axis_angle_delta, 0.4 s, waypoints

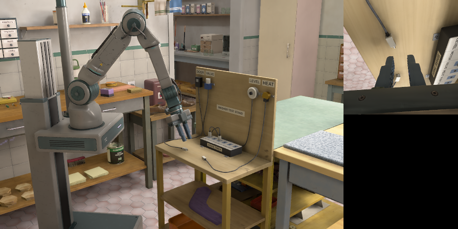R 513 58 62, 37 -18 -91, 69 71 14, 21. Base. Camera 709 -1479 615, -16 95 -27, 99 16 -2

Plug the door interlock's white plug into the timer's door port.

position: -1.4 0.1 -2.9; rotation: -0.62 -0.04 0.78 16.7
